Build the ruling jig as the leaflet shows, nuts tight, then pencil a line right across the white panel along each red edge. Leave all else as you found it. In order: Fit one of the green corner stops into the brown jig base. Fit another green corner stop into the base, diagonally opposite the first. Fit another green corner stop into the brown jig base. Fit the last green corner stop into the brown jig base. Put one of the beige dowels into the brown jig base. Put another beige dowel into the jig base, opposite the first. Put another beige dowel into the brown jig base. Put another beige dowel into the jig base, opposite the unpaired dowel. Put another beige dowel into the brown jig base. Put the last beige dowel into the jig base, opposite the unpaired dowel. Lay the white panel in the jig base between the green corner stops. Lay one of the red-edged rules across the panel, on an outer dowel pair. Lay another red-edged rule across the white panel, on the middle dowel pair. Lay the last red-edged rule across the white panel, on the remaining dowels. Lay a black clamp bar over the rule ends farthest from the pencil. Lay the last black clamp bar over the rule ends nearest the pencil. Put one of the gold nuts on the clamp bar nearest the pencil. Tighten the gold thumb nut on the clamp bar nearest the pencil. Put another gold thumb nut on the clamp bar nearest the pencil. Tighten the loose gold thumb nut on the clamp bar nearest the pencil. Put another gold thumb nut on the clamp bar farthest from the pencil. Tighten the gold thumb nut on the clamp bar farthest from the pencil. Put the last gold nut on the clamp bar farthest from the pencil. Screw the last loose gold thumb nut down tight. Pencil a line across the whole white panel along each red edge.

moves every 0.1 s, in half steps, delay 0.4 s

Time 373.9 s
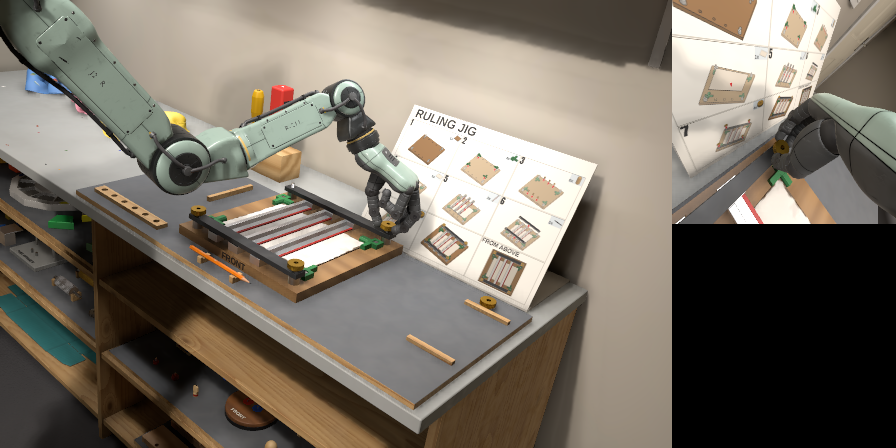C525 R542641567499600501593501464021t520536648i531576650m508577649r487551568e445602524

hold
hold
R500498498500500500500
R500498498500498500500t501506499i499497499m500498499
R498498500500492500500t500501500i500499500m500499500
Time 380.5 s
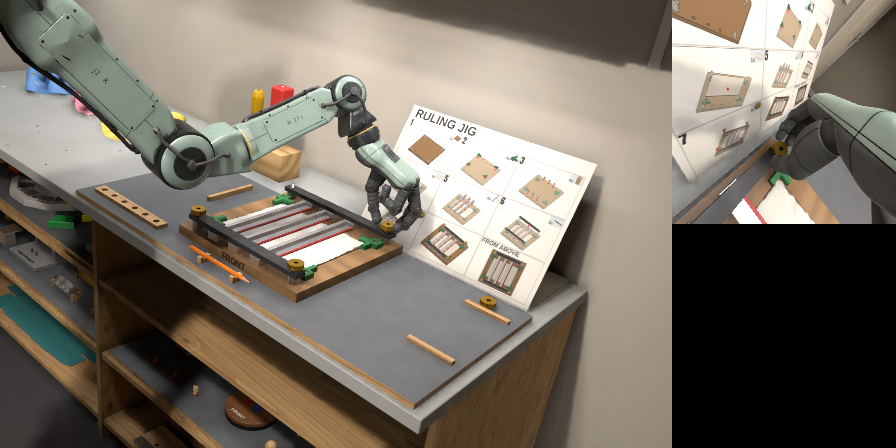C525 R542640567499600500596501472026t519534648i531579650m508580650r487551567e445602525

R500502498502432500500
R500502500502432500500i500501500r500499507
R500500500502432500500i500501500r500499507
R500500498501432502500r500499506
R500502498501432502500
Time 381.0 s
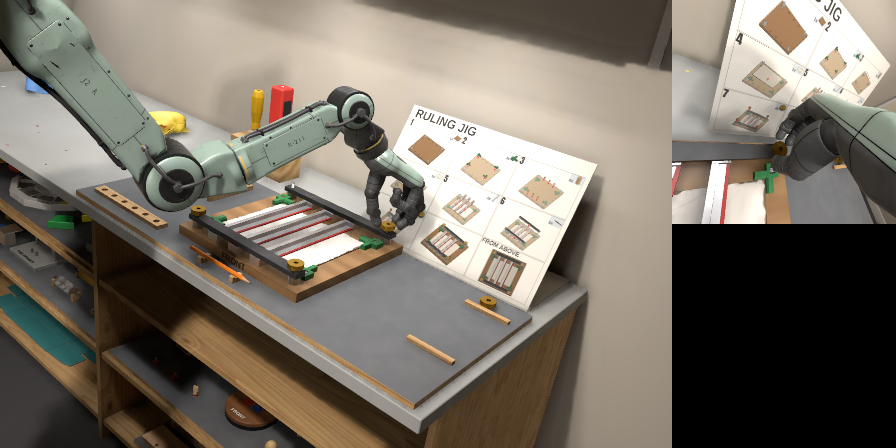C525 R542640567499600499593502537029t519532648i531580650m508581650r487550570e444607514

R500504498501430502500
R502504500501428502500r500500501
R502502500501428502500
R500502500501450502500
R498500500501480502500
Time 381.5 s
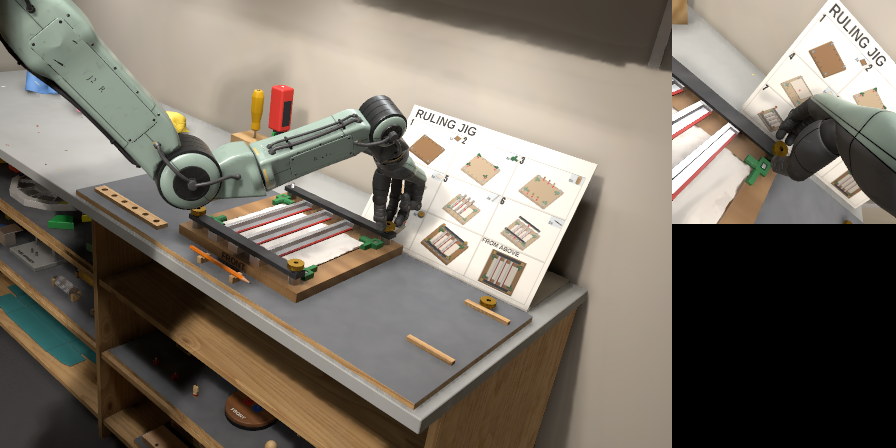C525 R542640566500600498551501586030t519532648i531581650m508581650r487548579e452603509

hold
hold
R500500500500504500500m500499500
R502500499500506500500t500503501i500496500m500496500
R500500500500512500500i500495500m500495500
